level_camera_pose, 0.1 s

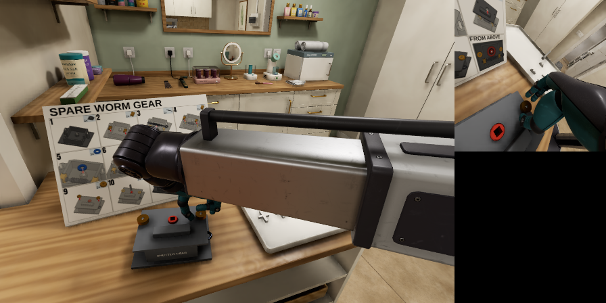R -47 385 388, 0 100 0, 84 0 55, 36, tips 15 22 122, 24 73 123, 6 73 123, -8 31 78, -18 32 70. Base. Camera 1297, 2 50 87, 100 -4 0
R488596347500600500584500555036t500500500i500500500m500500500r500500500l500500500 B500500500

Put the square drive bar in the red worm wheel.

R488594347500600500584500555036m500501500r500500499l500500501
